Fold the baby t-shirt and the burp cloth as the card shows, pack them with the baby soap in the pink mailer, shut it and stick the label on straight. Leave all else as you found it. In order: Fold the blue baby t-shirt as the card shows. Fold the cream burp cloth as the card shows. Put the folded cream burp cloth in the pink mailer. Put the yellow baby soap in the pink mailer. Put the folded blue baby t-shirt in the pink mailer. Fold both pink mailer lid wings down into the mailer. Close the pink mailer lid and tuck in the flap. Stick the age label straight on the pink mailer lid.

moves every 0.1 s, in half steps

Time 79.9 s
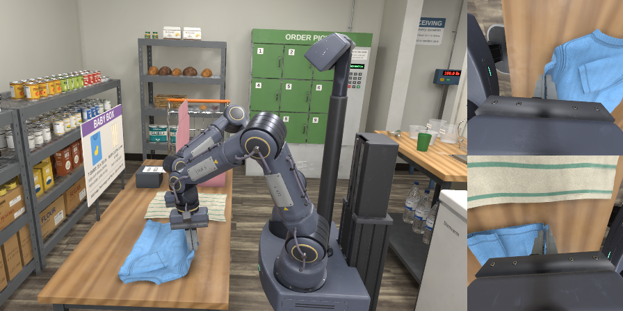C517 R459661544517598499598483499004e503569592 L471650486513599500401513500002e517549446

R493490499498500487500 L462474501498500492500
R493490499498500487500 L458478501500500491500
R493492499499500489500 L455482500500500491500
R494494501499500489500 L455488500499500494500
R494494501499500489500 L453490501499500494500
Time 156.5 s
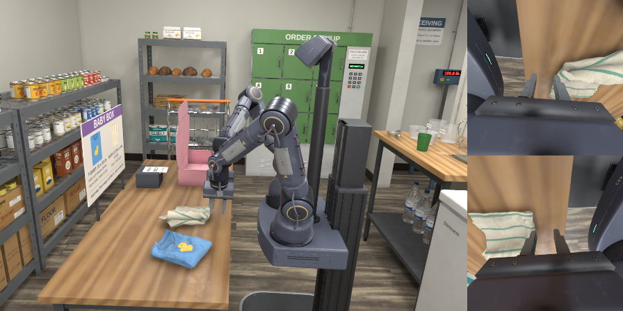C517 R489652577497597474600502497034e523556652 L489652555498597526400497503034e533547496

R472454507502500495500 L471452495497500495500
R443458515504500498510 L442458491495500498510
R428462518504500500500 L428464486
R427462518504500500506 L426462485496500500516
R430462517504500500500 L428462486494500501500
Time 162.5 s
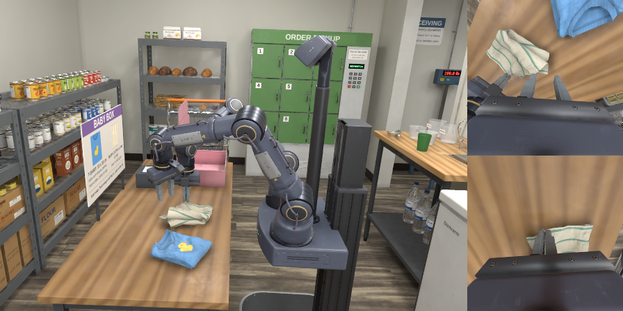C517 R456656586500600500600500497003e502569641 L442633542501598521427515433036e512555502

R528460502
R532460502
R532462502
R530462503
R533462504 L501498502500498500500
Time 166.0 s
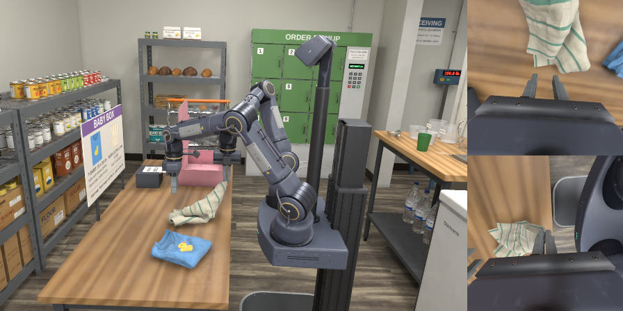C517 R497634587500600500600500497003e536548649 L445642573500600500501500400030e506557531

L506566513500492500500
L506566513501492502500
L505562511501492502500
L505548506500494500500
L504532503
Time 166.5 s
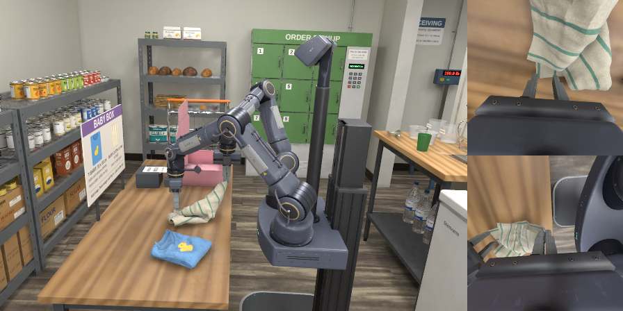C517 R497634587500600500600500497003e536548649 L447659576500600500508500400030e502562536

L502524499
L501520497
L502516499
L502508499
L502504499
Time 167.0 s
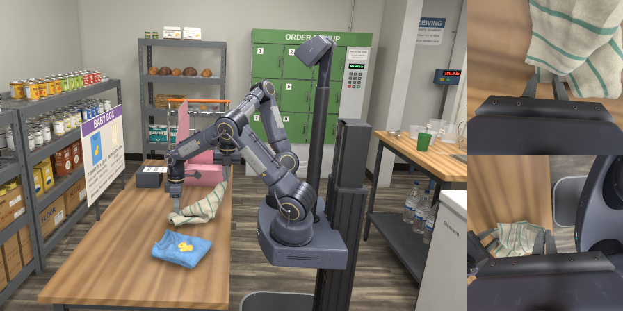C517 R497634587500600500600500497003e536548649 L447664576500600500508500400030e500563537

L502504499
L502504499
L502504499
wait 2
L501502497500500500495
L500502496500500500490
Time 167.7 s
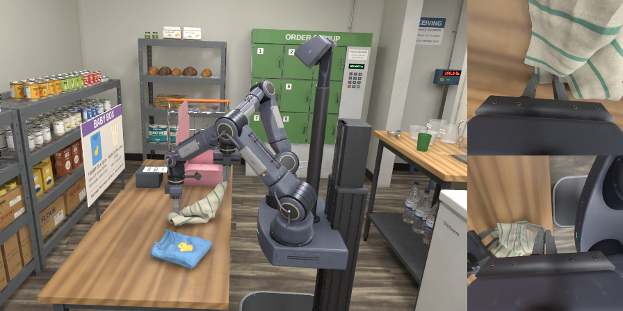C517 R497634587500600500600500497003e536548649 L447665576500600500508500400030e500564537

L502502495500500500490
L501502493
L501502493
L502502495500500500494
L504502494
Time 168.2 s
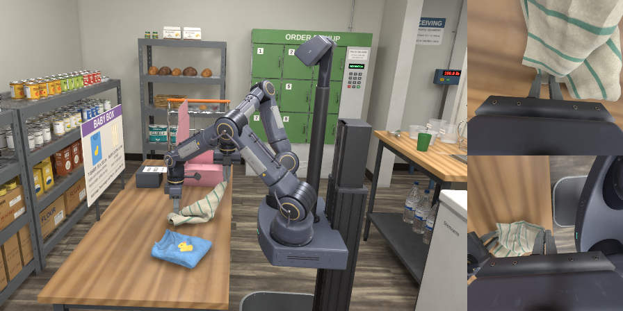C517 R497634587500600500600500497003e536548649 L446665575500600500508500400015e500564536

L504502494500500500497
L502502495
L502502495500500500494
L503502492500500500494
L504502489500500500495
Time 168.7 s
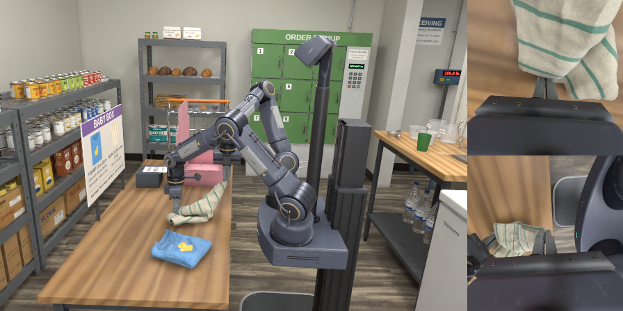C517 R497634587500600500600500497003e536548649 L447665574500600500508500400003e500563535

hold
hold
L501502497
hold
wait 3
L499490498
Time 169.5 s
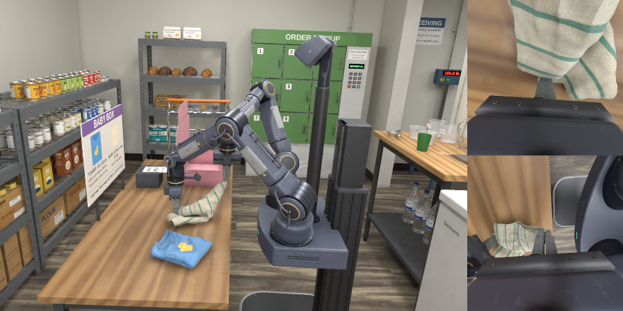C517 R497634587500600500600500497003e536548649 L447665573500600500508500400000e500563535

L497480499
L495472503
R503498501 L495470503
L495470503
L496474502
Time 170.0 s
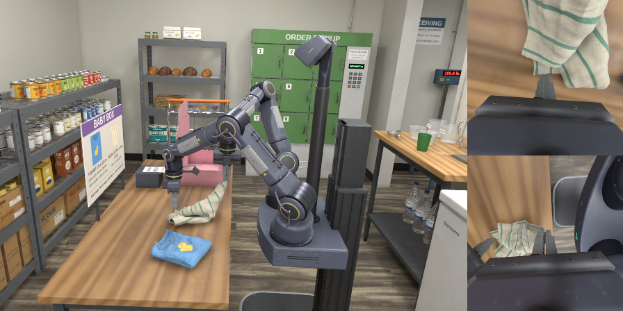C517 R497634587500600500600500497003e536548649 L445658573500600500508500400000e501561534

L498484501
hold
hold
L502502499500500500510
L504504500500498500520
L504506500
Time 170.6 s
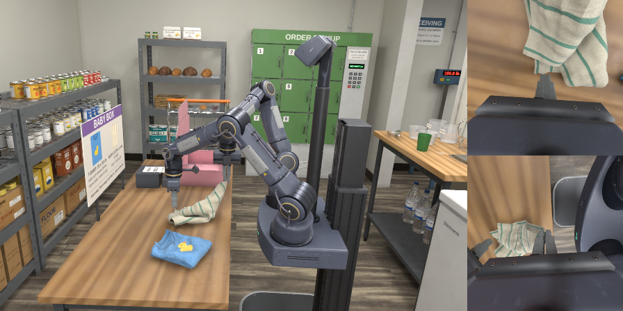C517 R497634587500600500600500497003e536548649 L445657573500600500509500400000e501561534

L504506500500498500530
L504506500
L504506500500498500515
L503506501
L503506501500498500500
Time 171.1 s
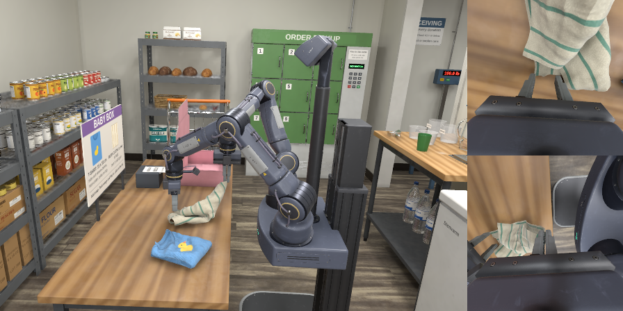C517 R497634587500600500600500497003e536548649 L445659574501600500511500401040e501562535

L504510500
L504514500
L502516499
L502514499
L504510498
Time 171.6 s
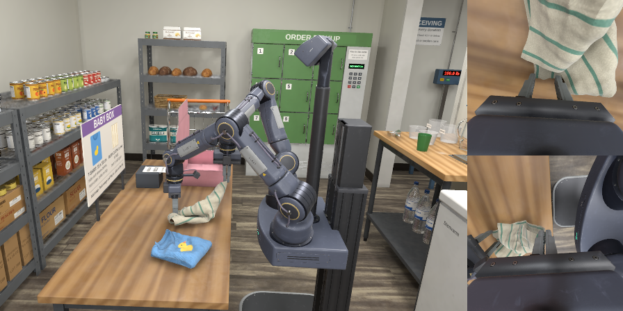C517 R497634587500600500600500497003e536548649 L446663574501600500511500401040e500563536

L502506499
L502506499
L502504499
L502504499
L502504499
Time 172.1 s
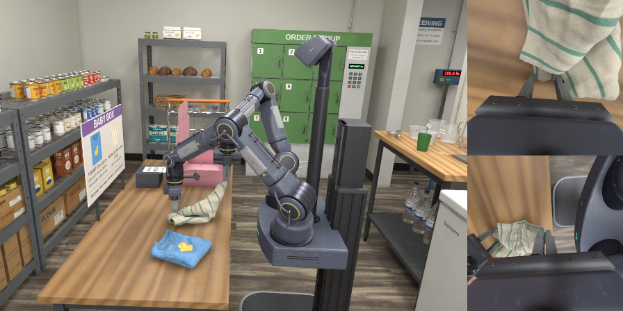C517 R497634587500600500600500497003e536548649 L446665574501600500511500401040e499564536

L502502499501500502493
hold
hold
hold
hold
hold
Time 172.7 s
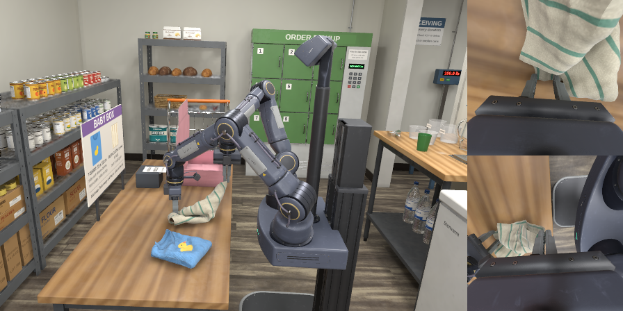C517 R497634587500600500600500497003e536548649 L446665574500600500511500401033e500563536

L503502501500500500495
hold
hold
hold
L502502499500500500494
hold
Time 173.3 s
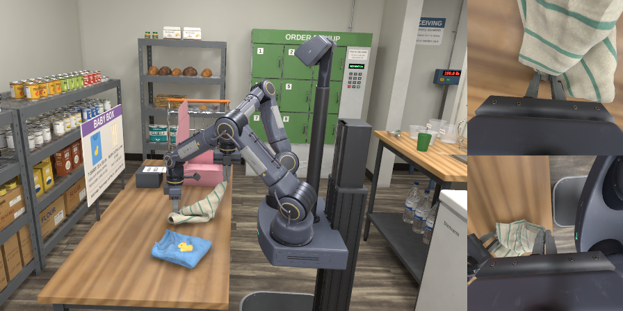C517 R497634587500600500600500497003e536548649 L446665574500600500511500401022e500563536

hold
hold
L501502502500500500494
hold
hold
L502502499
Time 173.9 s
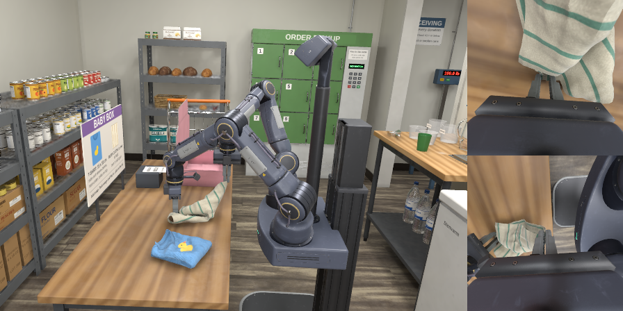C517 R497634587500600500600500497003e536548649 L446665574500600500511500401017e500564536

L502502499500500500495
hold
hold
hold
L502502499501500502494
L502502499501500502494
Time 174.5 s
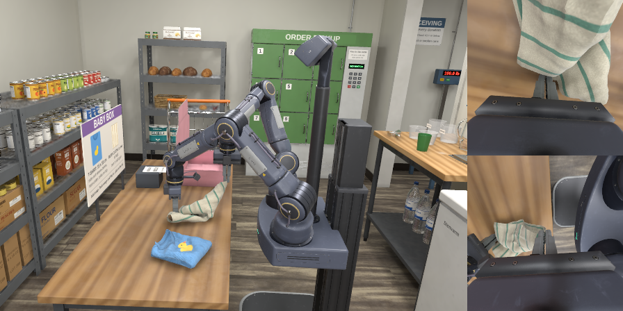C517 R497634587500600500600500497003e536548649 L446665574500600500512500401003e500563536

L503502501
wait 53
R501498502 L501494506
R503498505 L497486513500502500500
R504496507 L496480515500504500500
R503496505 L495480513500504500500
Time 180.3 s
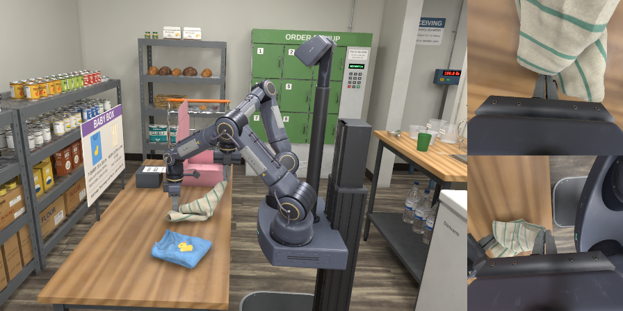C517 R497634588500600500600500497003e537548649 L445663576500600500510500401003e500563537

R501498506 L495478513
R502498508 L495480513500502500500
R503496510 L494478519501504502500
R501492511 L494476523502504504500
R501492511 L493476526500504504500
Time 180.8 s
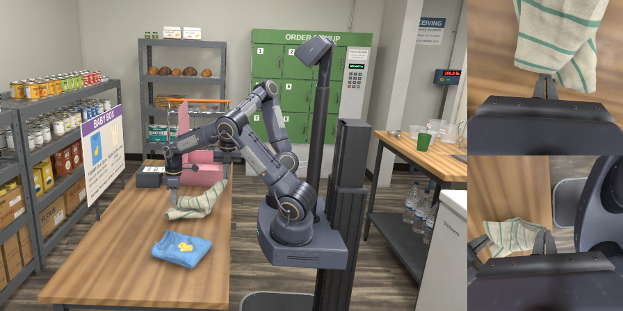C517 R497633590500600500600500497003e540548650 L443657581499600500507500400003e500563539

R501492511 L493476526500504504500
R503492510 L492476524500504504500
R502490508 L495476525500504504500
R500492509 L495476525500502504500
R501492511 L492476524501502506500
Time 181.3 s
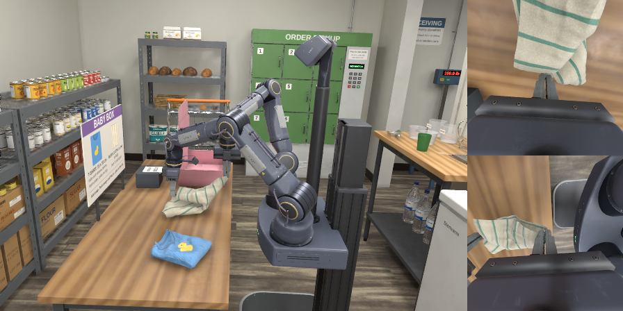C517 R497631593500600500600500497003e543547651 L441651587495600500504500400003e501564543

R501486511 L491472522501504506500
R501482511 L493466521501504506500
R501482511 L490464521500502509500
R501482511500498500500 L490464521500502509500
R501480511 L490464521502502508500
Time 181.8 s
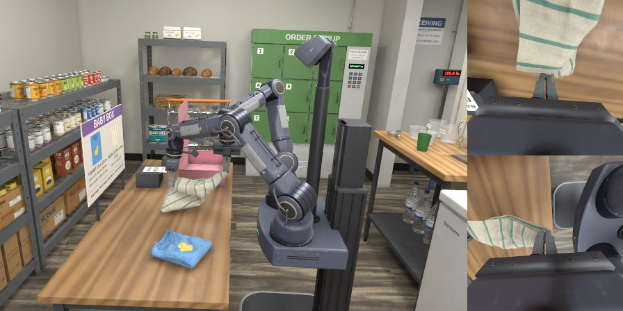C517 R496627597500600500600500497003e548546652 L438642594488599500501501400003e503563546

R500480509 L490464521501502506500
R500480509 L491466518499504507500
R501480511 L492464520500504509500
R501482511 L492466520500502509500
R500480509 L491464518499502507500
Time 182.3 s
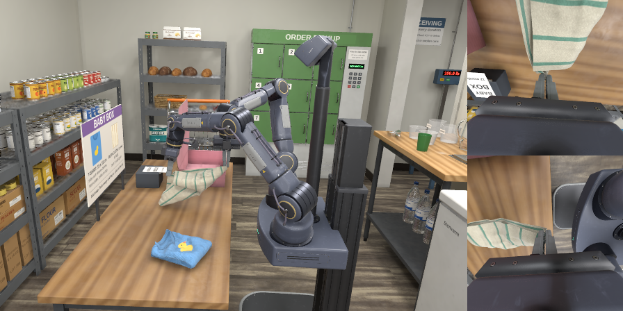C517 R496622600500600500600500498003e552545652 L435633600481598501498501400003e505563549

R499468507 L491456513500502509500
R499458503 L493448504501500511500
R499454498 L495442498502500513500
R499454498 L496444500501500511500
R500454500 L494444501501500511500
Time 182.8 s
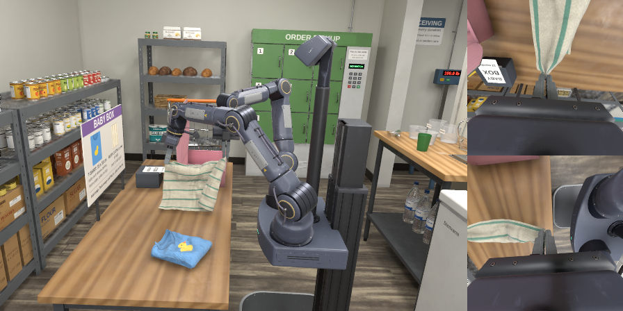C517 R495611601500600500600500498003e555545651 L433619602472596501498501400003e508561550

R500454500 L494444501501500511500
R500452500 L496442500502500513500
R500454500 L496444500501500511500
R500454500 L496444500501500511500
R500458500 L494450501501500511500
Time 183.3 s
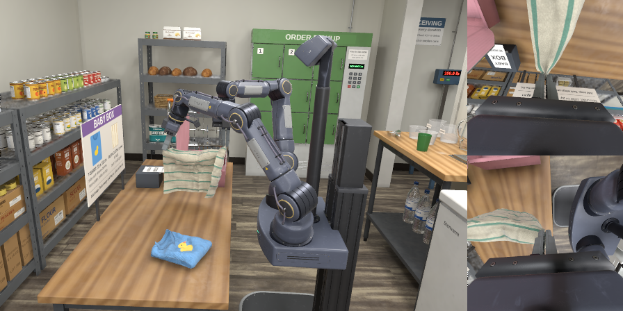C517 R495599601500600500600500498003e555545651 L431604603462593502497501400003e511559550

R500474500 L497466499
hold
hold
hold
hold
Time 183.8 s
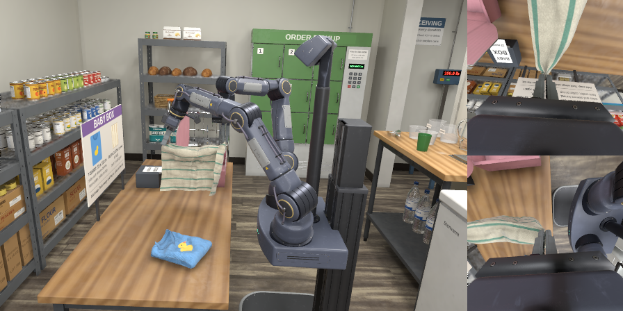C517 R494595602500600500600500498003e554545651 L430600603460592502498501400003e512558550

hold
R503498496
R502498495
hold
hold
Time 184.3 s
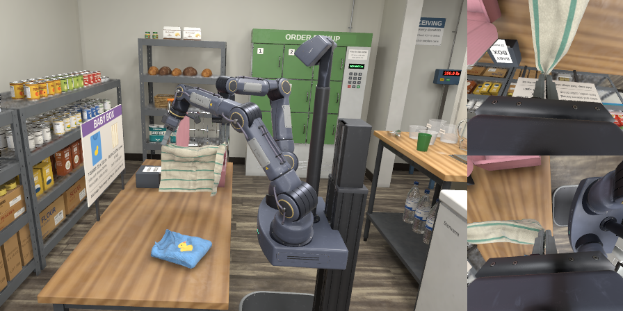C517 R494595601500600500600500498003e554545651 L430600603460592502498501400003e512558550

hold
hold
hold
hold
hold
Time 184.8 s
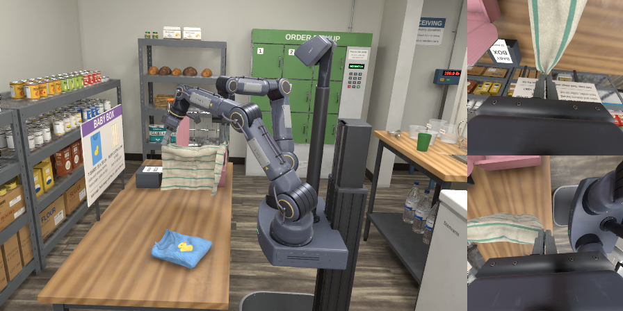C517 R494595601500600500600500498003e554545651 L430600603460592502498501400003e512558550

hold
hold
hold
hold
hold
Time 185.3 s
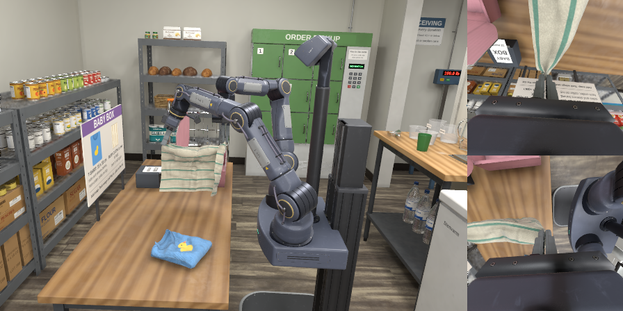C517 R494595601500600500600500498003e554545651 L430600603460592502498501400003e512558550

hold
hold
hold
hold
hold
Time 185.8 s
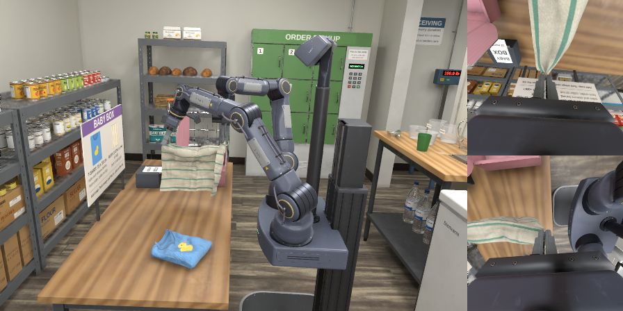C517 R494595601500600500600500498003e554545651 L430600603460592502498501400003e512558550

hold
hold
hold
hold
hold
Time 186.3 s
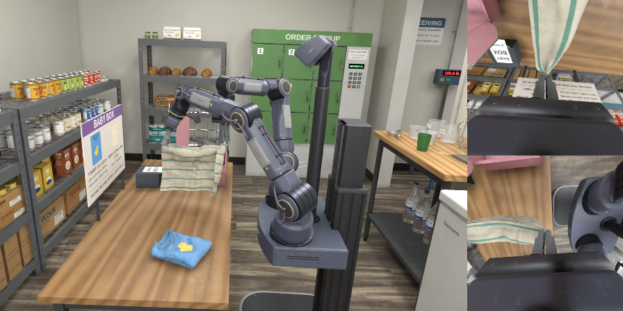C517 R494595601500600500600500498003e554545651 L430600603460592502497501400003e512558550

hold
hold
hold
hold
hold
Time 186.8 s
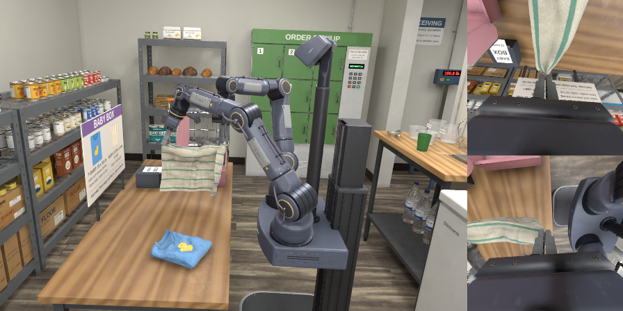C517 R494595601500600500600500498003e554545651 L430600603460592502497501400003e512558550

hold
hold
hold
hold
hold
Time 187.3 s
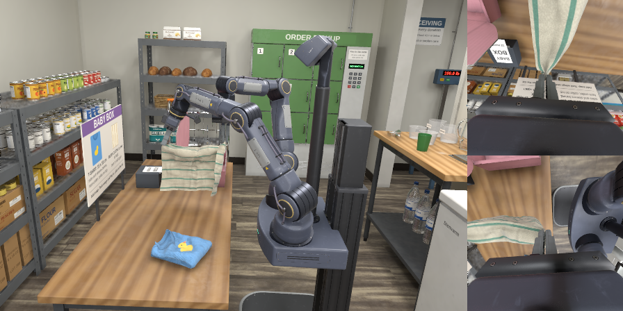C517 R494595601500600500600500498003e554545651 L430600603460592502497501400003e512558550

hold
hold
hold
hold
hold
Le491502491
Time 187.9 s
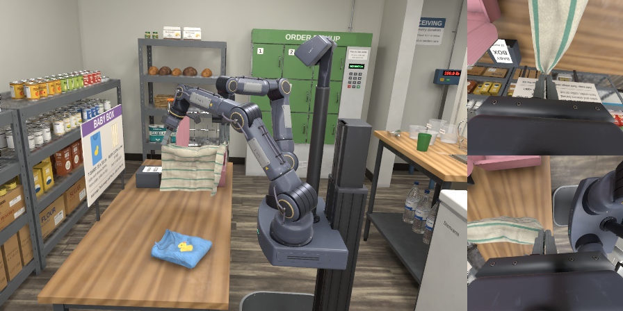C517 R494595601500600500600500498003e554545651 L430600603460592502497501400003e512558550

Le486504485
L500498496
R501496479505500502500 L500496478504500500500e494494470
R501492457510500502500 L498492456511500499500
R500492442514500502500 L494488443514500497500
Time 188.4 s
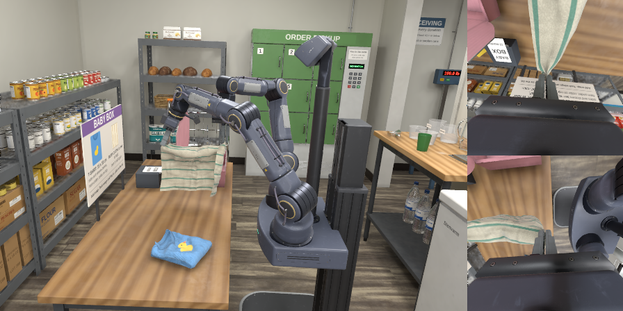C517 R494595597499600503600501498003e549546650 L429600598460592505498505400003e510557542

R500490442514500502500 L494488443514500497500
R499490445514500502500 L497490444514502497500
R498490443514500502500e429510459 L497490444513502496500
R498492443514500502500 L494490443513500496500
R500492446514500502500 L495490445513500496500
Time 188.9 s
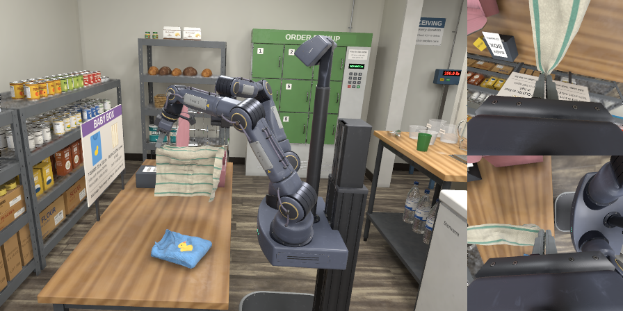C517 R493592582498598517600503498003e530548640 L427597583463591518497518402003e512552526

R501496444513500503500 L497494444513500496500
R498502443513498503500 L499500440512500496500
R497506444511498504500e481504431 L499504440512502496500
R498508443511498504500e497498426 L498504441511502495500
R501506444511498504500e503498425 L498504441511502495500
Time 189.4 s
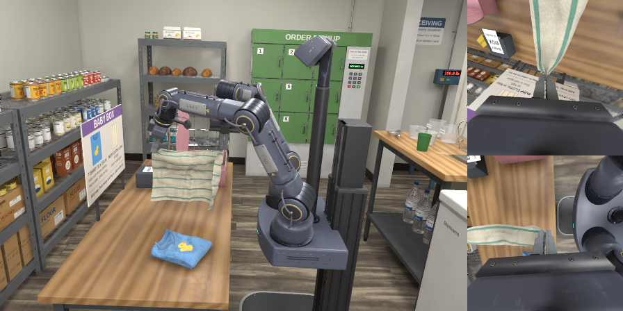C517 R493593566495596529600505499003e523549621 L426598567467590529497529404003e515551513

R498506443511500504500e506502421 L498504441511500495500
R497506444511500504500e509506420 L498504441511500495500
R498508445511498504500e522504418 L498504443511502495500
R502514468507498505500e531496445 L499512462506502495500
R504524494504496507500e525492488 L502522490
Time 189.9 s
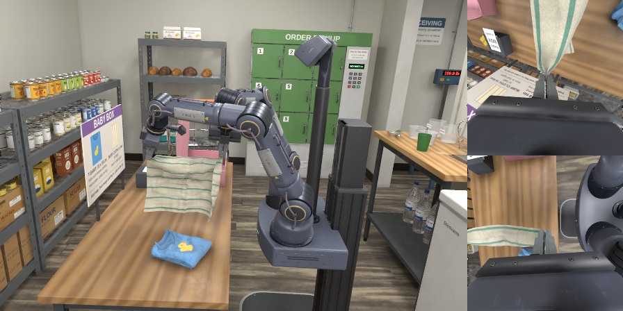C517 R492595552492592538600508501003e528549601 L425599552472588537498538408003e516552504

R502528513499496507500 L504526509500502496500
R501530515499498507500 L503526510
R502526521499498507500 L502524517496502497500
R504520531496498504500 L504518527494502496500
R506516539493498504500 L504514536494500496500
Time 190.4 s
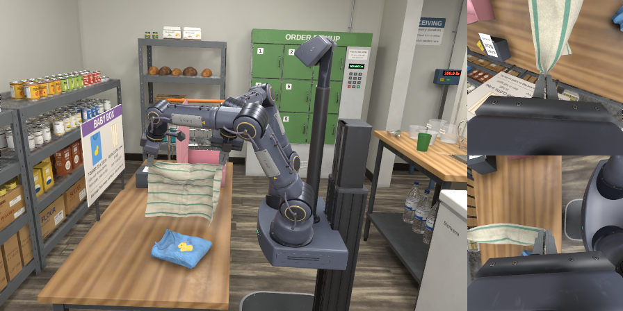C517 R492603556485591538599515504003e531547607 L426606555475590537498537407003e513553506

R506518539494498505500 L505514538495500498500
R505518538494498505500 L504516536493500499500e484508517
R505518538493500504500 L506516535493502499500
R505518538495500503500 L503518534495502498500
R504520536494500501500 L503518532495500498500
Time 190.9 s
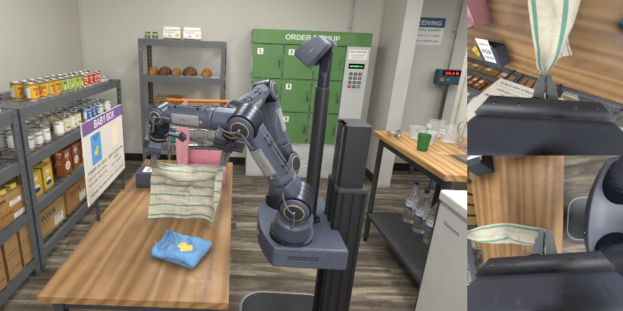C517 R493608566481593531598518503003e536544619 L426611564478592531498531405003e509555511

R503522534494500501500 L504520531494500496500
R505522533494500501500 L504520531494500496500
R504514522 L503514521
hold
L503498501
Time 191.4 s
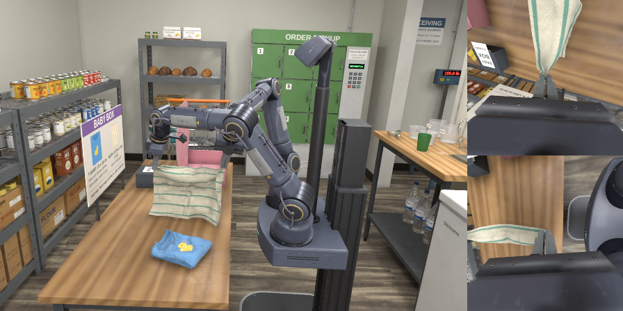C517 R493613574481594527598519503003e539543626 L427616571480594527498527404003e506556516

hold
L503498501
hold
hold
R502500504
hold
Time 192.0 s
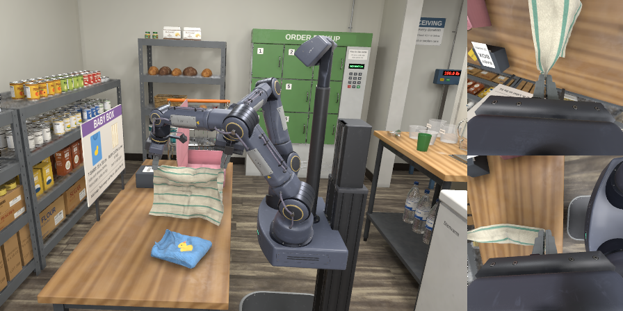C517 R493613574481594527598519503003e539543626 L427616571480594527498528404003e506556516

R501498502
hold
hold
R504510513498500501500 L503508514497502499500
R505520529496500500500 L504518527495502498500
R505524538494500501500 L503522534494502496500
